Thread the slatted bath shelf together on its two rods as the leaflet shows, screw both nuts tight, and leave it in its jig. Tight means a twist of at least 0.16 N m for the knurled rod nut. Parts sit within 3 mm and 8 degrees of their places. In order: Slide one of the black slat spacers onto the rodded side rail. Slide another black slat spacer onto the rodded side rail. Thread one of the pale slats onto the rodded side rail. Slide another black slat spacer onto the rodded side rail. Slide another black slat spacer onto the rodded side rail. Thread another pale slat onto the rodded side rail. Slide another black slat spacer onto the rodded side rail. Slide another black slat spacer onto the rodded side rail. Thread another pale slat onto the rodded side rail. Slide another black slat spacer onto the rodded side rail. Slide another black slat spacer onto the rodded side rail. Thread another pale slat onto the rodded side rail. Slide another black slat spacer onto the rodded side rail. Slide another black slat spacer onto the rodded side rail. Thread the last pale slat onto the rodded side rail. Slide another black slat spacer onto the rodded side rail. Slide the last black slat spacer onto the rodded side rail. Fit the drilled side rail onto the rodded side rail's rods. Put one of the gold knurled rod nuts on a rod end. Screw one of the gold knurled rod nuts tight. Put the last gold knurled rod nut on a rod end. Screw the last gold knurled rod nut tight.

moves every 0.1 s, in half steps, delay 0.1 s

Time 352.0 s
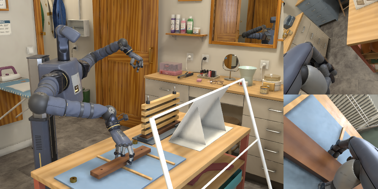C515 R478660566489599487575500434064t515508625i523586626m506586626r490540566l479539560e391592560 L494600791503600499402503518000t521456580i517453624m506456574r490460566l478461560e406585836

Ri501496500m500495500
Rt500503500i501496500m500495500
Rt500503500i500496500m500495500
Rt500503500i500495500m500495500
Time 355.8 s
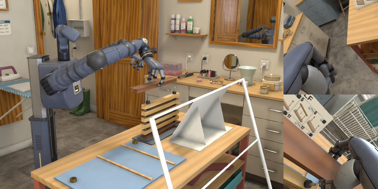C515 R521589647489599488577500436048t515514625i524577625m506577625r490543556l478542551e450553612 L494600791503600500402503518000t521456580i517453624m506456574r490460566l478461560e406584836

R560500584e539508604
R553500572e529508598
R542498559
R530498543
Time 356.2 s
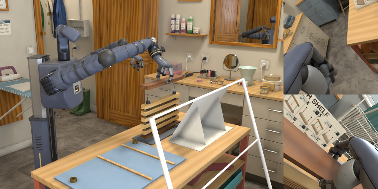C515 R532589663489599488577500436048t515514625i524577625m506577625r490543556l478542551e456555633 L494601791503600500402503518000t521456580i517453624m506456574r490460566l478461560e406584836

R521498528
R511498513
R503498502
hold
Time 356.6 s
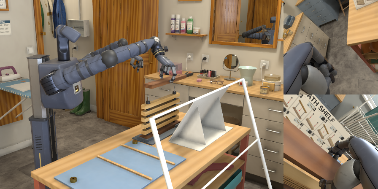C515 R535589667490599488577500437048t515514625i524577625m506577625r490543556l478542551e458557640 L494600791503600499402503518000t521456580i517453624m506456574r490460566l478461560e406584836

hold
R491510499
R486522501
R484526500
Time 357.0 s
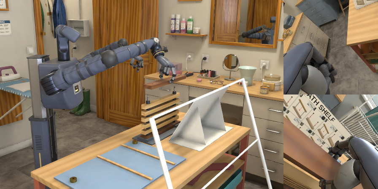C515 R534592667490599487577500437048t515514625i524577625m506577625r490543556l478542551e458557637 L494600791503600499402503518000t521456580i517453624m506456574r490460566l478461560e406584836

R482526499
R481526501500498500500
R483524502
R486520501
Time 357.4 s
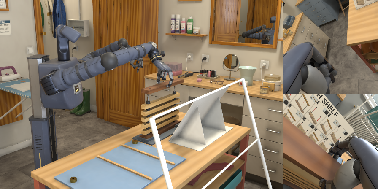C515 R530598667491599487578499437048t515514625i524577625m506577625r490543556l478542551e458559632 L494600791503600499402503518000t521456580i517453624m506456574r490460566l478461560e406584836

R488516500502500501500
R494510499
hold
hold
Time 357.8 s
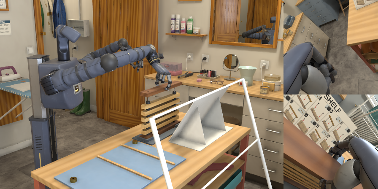C515 R529600667490599488578500437048t515514625i524577625m506577625r490543556l478542551e458560630 L494600791503600499402503518000t521456580i517453624m506456574r490460566l478461560e406584836

hold
R499500502
R500502500498502499500
R500504500
R500506500
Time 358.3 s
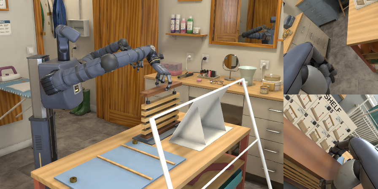C515 R529601667491599487577499437048t515514625i524577625m506577625r490543556l478542551e458560631 L494600791503600499402503518000t521456580i517453624m506456574r490460566l478461560e406584836

R498506499
R498506499
hold
hold
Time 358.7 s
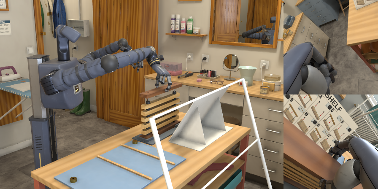C515 R529603667490599487577499437048t515514625i524577625m506577625r490543556l478542551e458561630 L494600791503600499402503518000t521456580i517453624m506456574r490460566l478461560e406584836

hold
R499502502
R499506502
R500506500
R498504499
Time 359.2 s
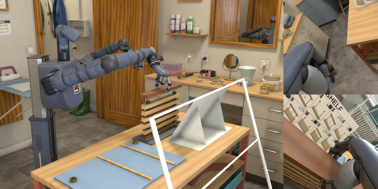C515 R529604667491599487577499437048t515514625i524577625m506577625r490543556l478542551e459562630 L494600791503600499402503518000t521456580i517453624m506456574r490460566l478461560e406584836

R498506499
R498508499
R500508500
R500506500
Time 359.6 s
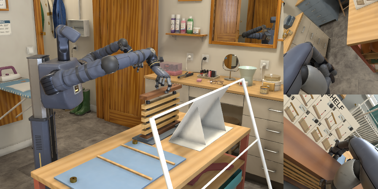C515 R529605667491599487577499437048t515514625i524577625m506577625r490543556l478542551e459563630 L494600791503600499402503518000t521456580i517453624m506456574r490460566l478461560e406584836

R500504500
hold
hold
hold
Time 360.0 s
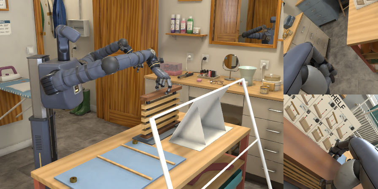C515 R529606667491599487577499437048t515514625i524577625m506577625r490543556l478542551e459563630 L494600791503600499402503518000t521456580i517453624m506456574r490460566l478461560e406584836

R498504499
R498510499
R500512500
R500512500t501520497i500491499m500490498
Rt500507500i500497500m500497500
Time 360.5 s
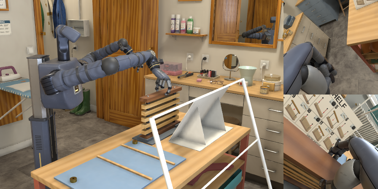C515 R529609667491599487577499437048t515514625i524577625m506577625r490543556l478542551e459564629 L494600791503600499402503518000t521456580i517453624m506456574r490460566l478461560e406584836

Rt500499500i500501500m500501500
Rt500498500i500502500m500502500
Rt500497500i500503500m500503500
Rt500496500i500504500m500504500
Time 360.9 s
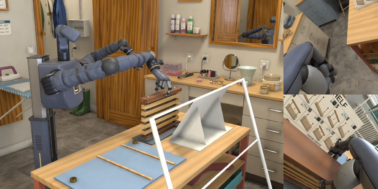C515 R529609667491599487577499437053t515511625i524579626m506579626r490543556l478542551e459564629 L494600791503600499402503518000t521456580i517453624m506456574r490460566l478461560e406584836

Rt500495500i500507500m500507500r500498504l500499504
Rt500497500i500505500r500499504l500499503
Rt500499500r500498507l501498506
Rr500499504l500499503
